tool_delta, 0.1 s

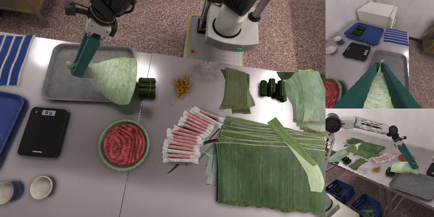R -329 620 370, -56 83 -3, -5 0 100, 2. Camera 789, 2 95 31, 100 -2 0

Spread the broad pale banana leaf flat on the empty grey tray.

R536531529497501503498
